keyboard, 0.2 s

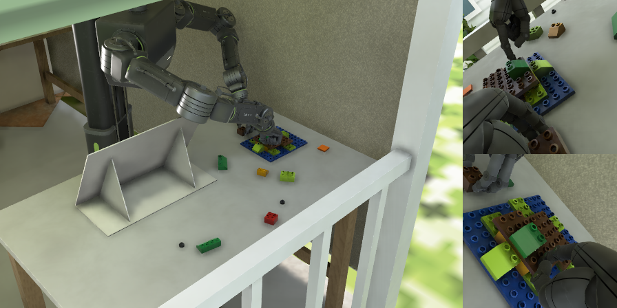R 121 1033 1618, -6 100 -8, 56 10 82, 0, tips 28 65 79, 24 92 102, 5 34 54, -8 32 50, -18 31 46. L 44 1060 1800, -11 99 -12, -66 2 75, 25, tips 12 -20 104, 19 -58 106, 4 -58 105, -9 -36 47, -18 -35 43. Base. Camera 1077, 0 55 84, 100 0 0

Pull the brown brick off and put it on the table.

L> r1 x13 thumb -2 30 11 index 1 -18 5 middle 0 -15 5
